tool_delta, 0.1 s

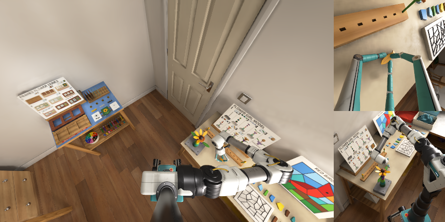R 516 1133 114, 41 82 -40, -31 -28 -91, 15, tips 0 -17 199, 8 4 197, -13 10 199. Base. Camera 1155, -1 87 49, 100 1 0

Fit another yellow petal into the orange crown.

R508505486500500500485t500506498i500500500m505490497 B500500500
